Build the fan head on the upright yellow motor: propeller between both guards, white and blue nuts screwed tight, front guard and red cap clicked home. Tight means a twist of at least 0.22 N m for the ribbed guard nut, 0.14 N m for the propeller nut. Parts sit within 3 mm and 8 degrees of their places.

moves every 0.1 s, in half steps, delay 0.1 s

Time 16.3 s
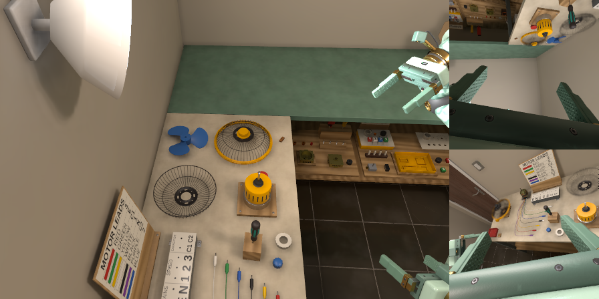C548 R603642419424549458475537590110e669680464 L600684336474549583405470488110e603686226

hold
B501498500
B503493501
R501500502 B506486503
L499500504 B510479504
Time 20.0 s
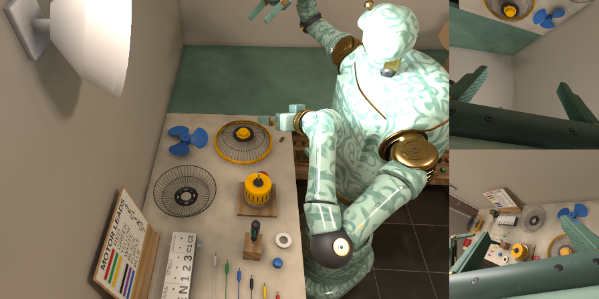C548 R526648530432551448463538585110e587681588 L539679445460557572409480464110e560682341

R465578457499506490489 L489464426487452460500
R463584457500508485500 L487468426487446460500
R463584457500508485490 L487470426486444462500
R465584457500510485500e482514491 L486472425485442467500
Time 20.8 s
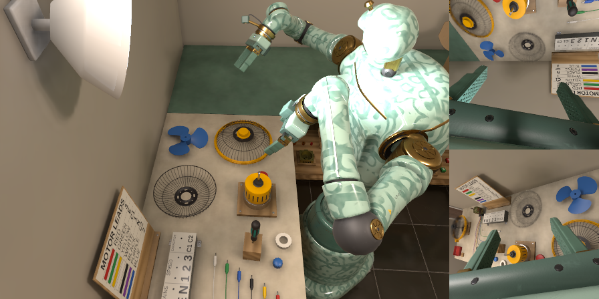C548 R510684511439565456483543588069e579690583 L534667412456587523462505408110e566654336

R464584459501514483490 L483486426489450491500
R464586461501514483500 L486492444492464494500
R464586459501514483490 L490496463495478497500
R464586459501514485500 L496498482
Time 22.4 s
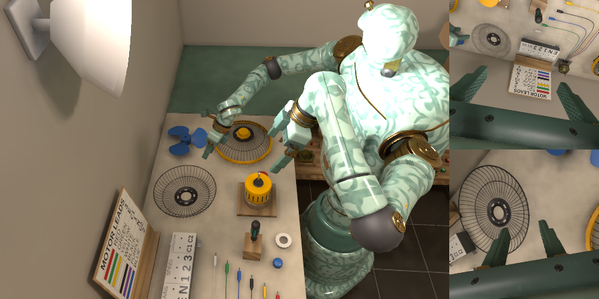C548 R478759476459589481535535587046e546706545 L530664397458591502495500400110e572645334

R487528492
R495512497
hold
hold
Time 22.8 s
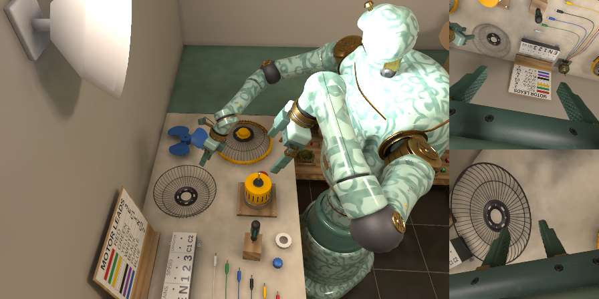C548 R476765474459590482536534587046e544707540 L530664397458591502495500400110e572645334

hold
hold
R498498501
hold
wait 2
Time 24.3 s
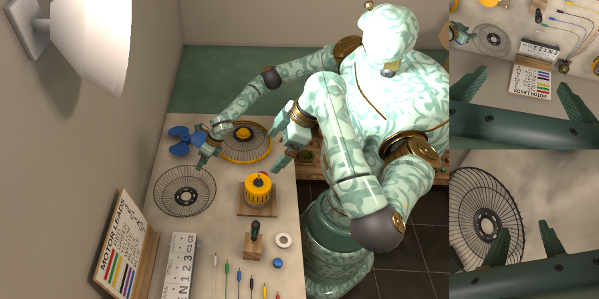C548 R471776476460590482537534587046e545712535 L530664397458591502495500400110e572645334

R492520494
R495512497
R497506499
hold
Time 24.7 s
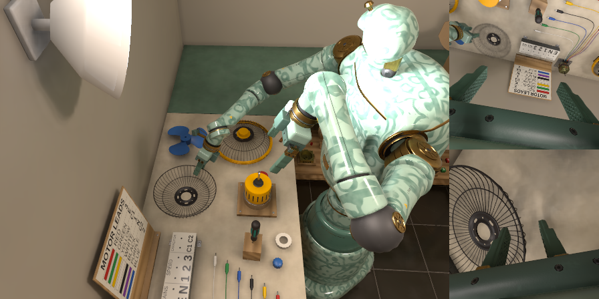C548 R469781474460590482537534587046e544714530 L530664397458591502495500400110e572645334

hold
hold
R500500500500500500460
R500500500500500500460
R500498500500500500463
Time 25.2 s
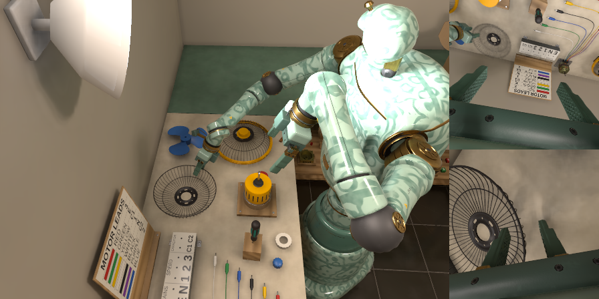C548 R469781474460590482537534587037e544714530 L530664397458591502495500400110e572645334

hold
hold
hold
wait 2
R503502501
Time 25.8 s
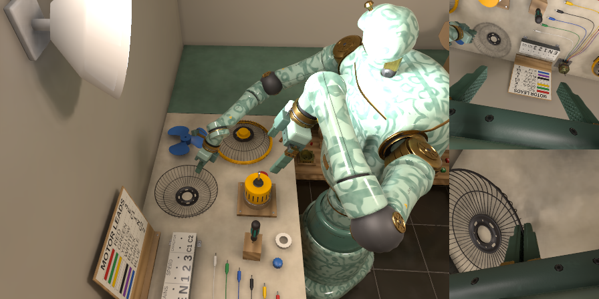C548 R469781474460590481537534586003e544714530 L530664397458591502495500400110e572645334

hold
hold
hold
R502490499
R501478502
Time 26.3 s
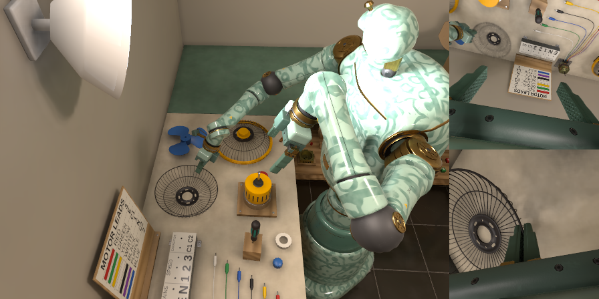C548 R469780474460590482537534586003e544713531 L530664397458591502495500400110e572645334

R499456503500496500500
R501438502498492501500
R501420502498488501500
R505412503497484499500
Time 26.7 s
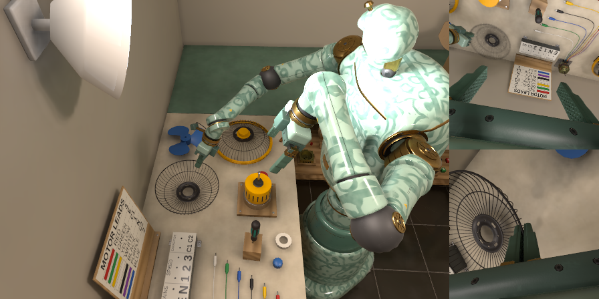C548 R469771475461590480533534588003e543710534 L530664397458591502495500400110e572645334

R511410503497482499500
R520410502497480499500
R528412502497476499500
R537416499496474499500
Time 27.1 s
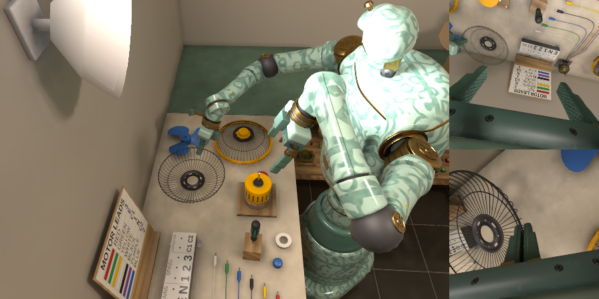C548 R473749475466590473518535592003e541699544 L530664397458591502495500400110e572645334

R547420496495472497500
R555426495497470497500
R565432492497468497500
R572440488497468497500
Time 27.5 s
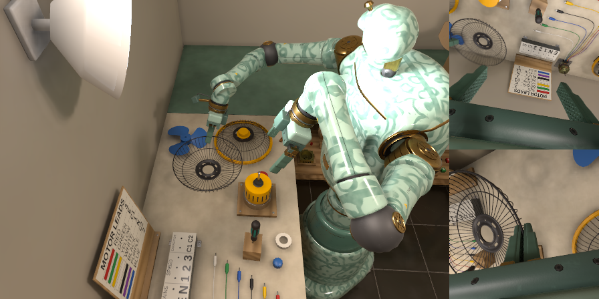C548 R485733474474590464497536593003e542691552 L530664397458591502495500400110e572645334

R577452486495470497500
R584464486496470495500
R587478485496472495500
R585492483497476497500
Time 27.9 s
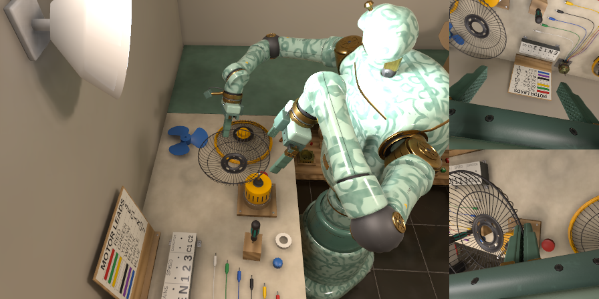C548 R500726472484590459480538590003e544688556 L530664397458591502495500400110e572645334

R575508486497482497500
R562518489497486497500
R539520492497490499500
R522516495
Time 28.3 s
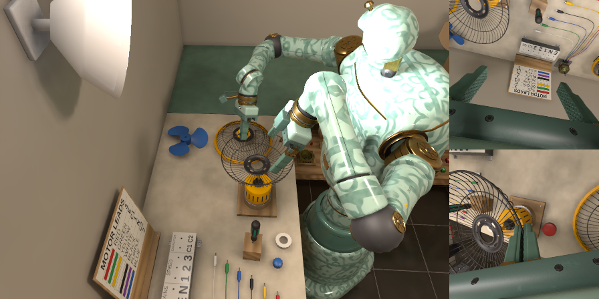C548 R515728469490589456469540586003e547690559 L530664397458591502495500400110e572645334

R510510497499498498500
hold
hold
hold
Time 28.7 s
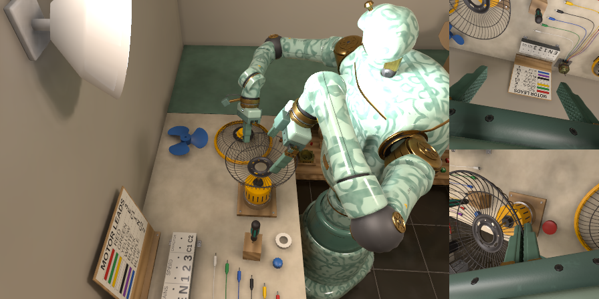C548 R516730469492589456468540586003e548691559 L530664397458591502495500400110e572645334

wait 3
R500496500
hold
R502498499
hold
R502500499
R499506498499500503500
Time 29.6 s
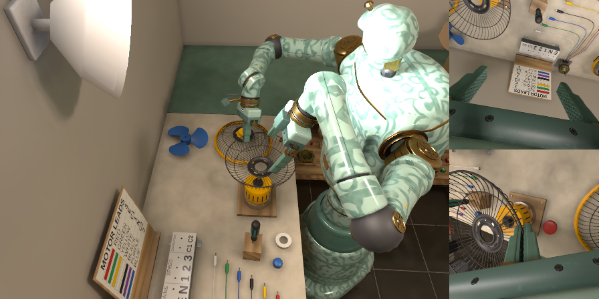C548 R516730469492589456468540586003e548691559 L530664397458591502495500400110e572645334

R499514496
R501528496499500504500
R501544496499500504500
R501556496
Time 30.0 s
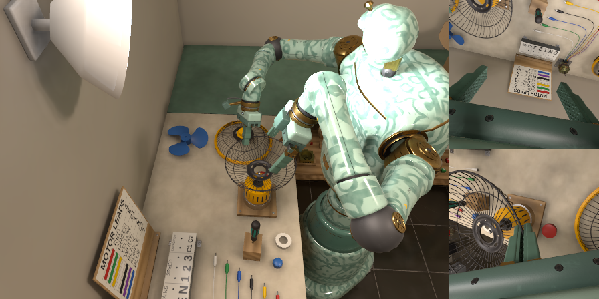C548 R516735468489589456467539586003e548693559 L530664397458591502495500400110e572645334

R502560499498500501500
R502554499
R502546499
R502536499
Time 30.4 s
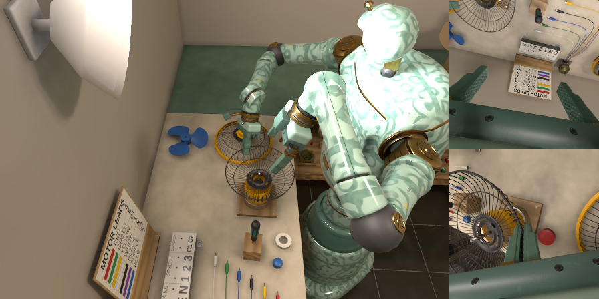C548 R516747467488589455467539586003e551699559 L530664397458591502495500400110e572645334

R502524499
R502512499
R501506502
R500504500
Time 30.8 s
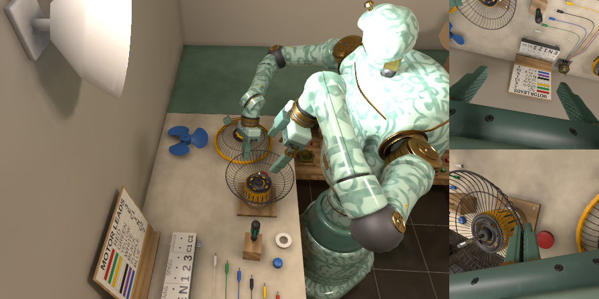C548 R516753468488589455467539586003e552702558 L530664397458591502495500400110e572645334

hold
R502500499
hold
R502500499503500501534
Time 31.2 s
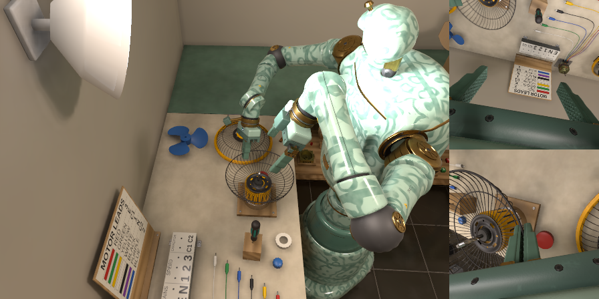C548 R516753468488589455467539586003e552702558 L530664397458591502495500400110e572645334

hold
R499500498
hold
hold
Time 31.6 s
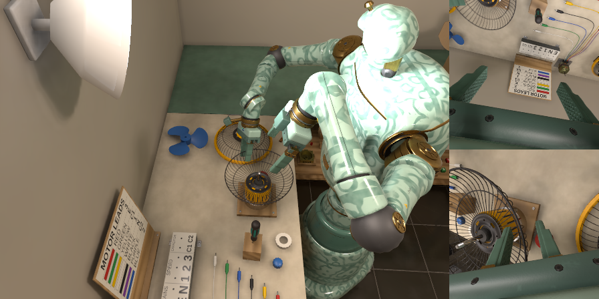C548 R516753467488589456466538586037e552702558 L530664397458591502495500400110e572645334

hold
hold
R501496502 L504508499502498499500
R501492504 L507522496504494499500
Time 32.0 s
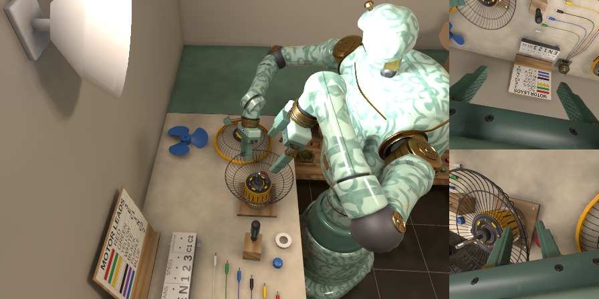C548 R516753467488589456466538586037e552702558 L530665397458591502496500400110e573646334

R502486508 L513544494505486496500
R505480509 L517564493508478493496
R504476511 L519582494512472492500
R502474514 L520594498513466489490
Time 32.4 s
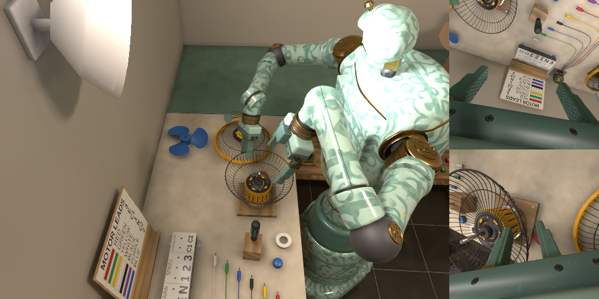C548 R516749469488589456466538586037e552701559 L533676395461592501508505400106e573651332

R503474516 L521598500515460489500
R501476516 L520598502515456487492
R498478520503502501500 L520598502515452487500
R495480523504504501500 L520600504515450487493
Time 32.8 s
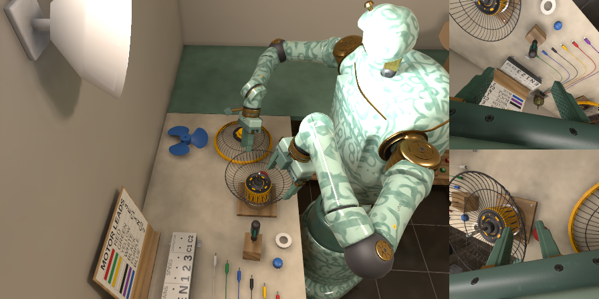C548 R516743473487589457467537587037e553697563 L537700396470595501544514411090e573668329

R488484529507506502500 L520598504515448487500
R481486533508506504500 L520598502512446486492
R475486540510510505500 L518598503510446486500
R467486548515514508500 L518598505510446486497
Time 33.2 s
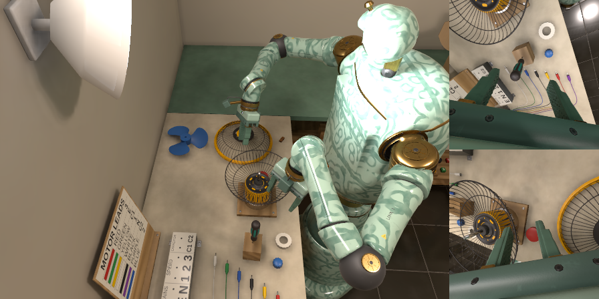C548 R513741479484591461470533590037e554694565 L541719396479598500573516434075e573679329

R460486559518518511500 L518598505508446487500
R452486568521522512500 L518598505506448487500
R444486575524524515500 L518598505505450488500e516554510
R437488579526524517500 L516598505505452490500e518546509
